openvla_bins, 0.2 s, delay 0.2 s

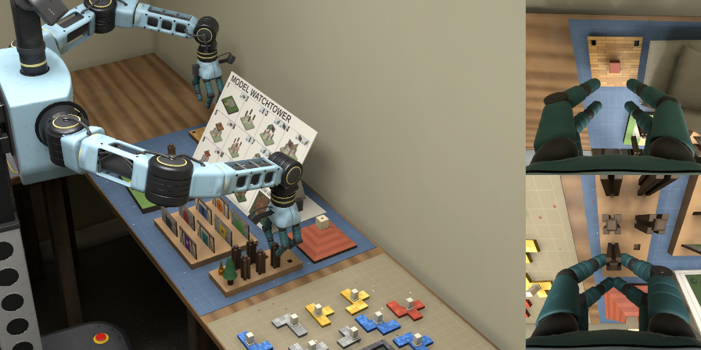R 47 173 2007, 0 84 54, -52 -46 72, 11, tips 19 -13 130, 19 14 131, -19 6 127, -19 -5 127. L -162 -230 2499, 0 84 54, 52 46 -72, 34, tips 19 25 131, 19 -25 131, -19 -25 131, -19 25 131. Base. Camera 1305, 0 -84 -54

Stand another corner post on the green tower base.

114 103 135 127 117 120 1 128 127 129 128 129 129 128 130 129 128 126 129 128 128 128 128 128 128 78 128 128 128 128 128 128 128 128 128 128 128 128 128 128 128
